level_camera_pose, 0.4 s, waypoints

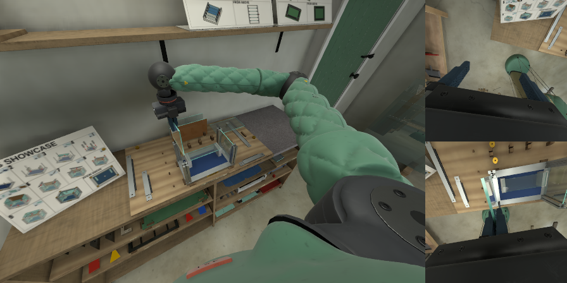R -161 372 476, 0 100 1, 85 0 52, 4. L -730 113 35, 0 100 0, 89 0 45, 110. Base. Head -27 43. Camera 1547, 0 69 72, 100 -1 0
R460593369500600501585500552004 L317528259500600500589500545110 B500500500 E500500

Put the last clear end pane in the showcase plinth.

R460602367500600500589500546000 E501500
